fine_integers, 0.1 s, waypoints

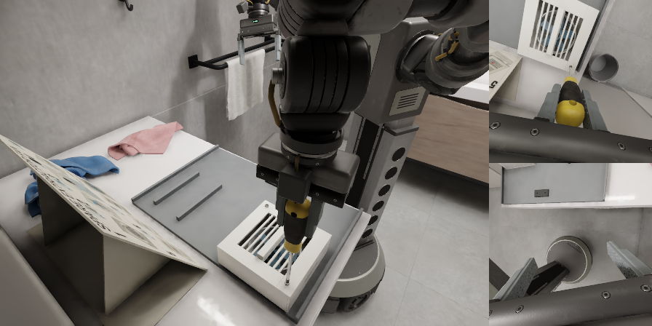R 353 -152 273, 14 41 -90, 71 -68 -20, 110. L 584 456 229, 0 0 -100, -59 81 0, 31. Base. Camera 758 675 527, -32 -74 -59, -92 39 0
35286,-15238,27344,-25697,-10294,-4103,11000,58372,45590,22875,9709,-29871,-20,3141,0,0,0

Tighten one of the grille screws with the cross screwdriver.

35409,-15153,27416,-25702,-10296,-4090,11000,58445,45612,22566,9629,-29878,-20,2183,24,0,-2
